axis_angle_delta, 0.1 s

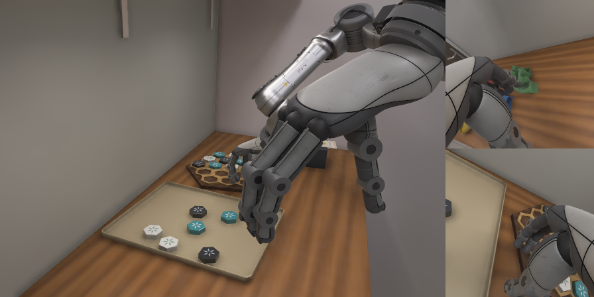R 420 -605 60, 0 0 -100, 52 -86 0, 49, tips 13 18 134, 26 83 136, 7 83 135, -11 43 71. L 613 5 351, 0 0 -100, -100 0 0, 104, tips 9 10 133, 25 -112 135, 6 -113 135, -11 -113 131. Base. Camera 793 254 514, -31 -88 -36, -95 32 4

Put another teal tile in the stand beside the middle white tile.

right position: 3.4 4.2 -0.1; rotation: 0.03 -0.04 1.00 10.0; thumb: 0.0 -0.1 0.0; index: 0.0 0.0 0.0; middle: 0.0 0.0 0.0; ring: 0.0 0.0 0.0
left position: 0.0 0.0 0.0
base: 0.0 0.0 0.0
